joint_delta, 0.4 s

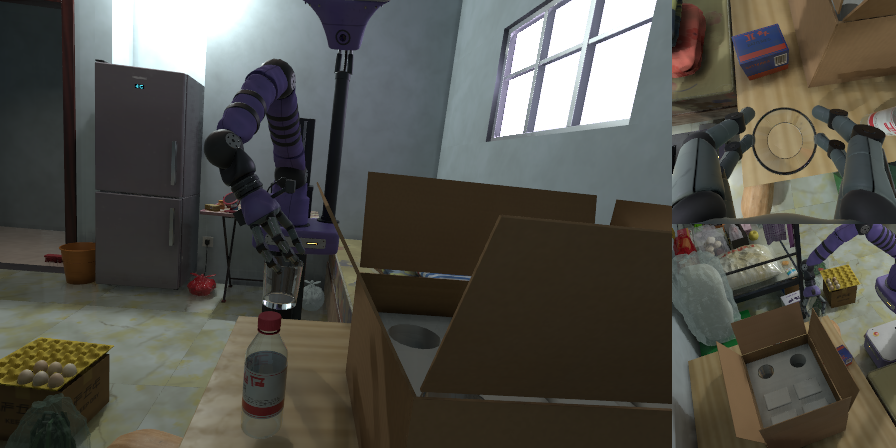R joints 9 41 -4 92 46 60 -33, 607 35 193, 8 58 -81, 99 -14 0, 63, tips 18 -40 147, 18 40 147, -18 45 147, -18 -45 147. Torso joints 465. Camera 1328 58 386, -98 9 -16, 7 99 10

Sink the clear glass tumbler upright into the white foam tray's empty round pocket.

R500507500503504493492501t500499500i500500500m500482498r500518498 T542
